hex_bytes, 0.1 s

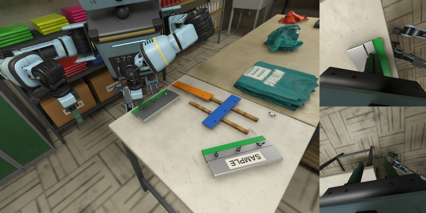R -394 444 475, 0 100 -1, -68 1 73, 55. L -150 522 590, 0 100 0, -16 0 99, 2. Base. Camera 566, -7 67 74, 99 11 0

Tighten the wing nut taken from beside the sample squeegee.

80080080080080080080A800800800800802AC5FEC800800800
